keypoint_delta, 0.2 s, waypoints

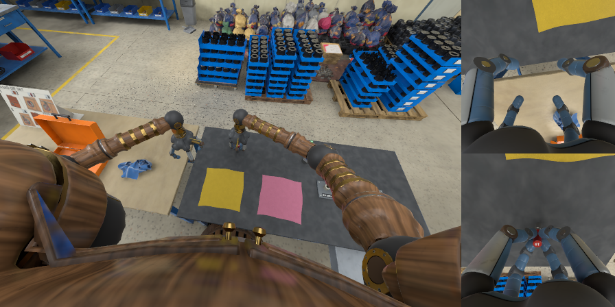R 51 869 560, 0 100 0, -58 0 81, 11, tips 0 -16 178, 15 0 178, 0 15 178, -16 0 178. L -250 795 472, 0 100 0, 45 0 -89, 110, tips 0 65 179, 65 0 179, 0 -65 179, -65 0 179. Base. Camera 1743, 0 86 50, 100 0 0

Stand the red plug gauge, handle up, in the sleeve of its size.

R500489500494499510507499492t500517490i475500484m501475484r525500484 L500500500502500496498500504t500500500i500500500m500500500r500500500 B500500500
